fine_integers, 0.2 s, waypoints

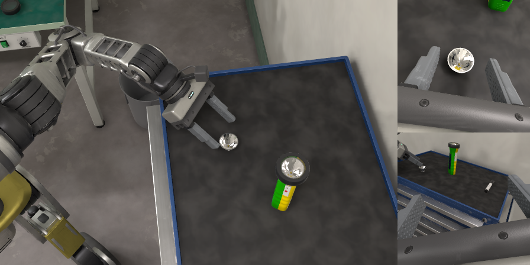R 362 -96 1194, 33 94 -9, 89 -28 36, 110. L 315 460 1018, 78 12 -62, 15 -99 0, 62. Camera 606 36 1941, -31 37 -88, 79 61 -2
36228,-9553,119369,-13715,-14183,-16450,11000,31504,46019,101831,-27591,-2079,-13406,6158

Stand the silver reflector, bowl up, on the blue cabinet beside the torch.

36238,-9544,119371,-13715,-14179,-16449,11000,32835,46220,99630,-27549,-2126,-13507,6164
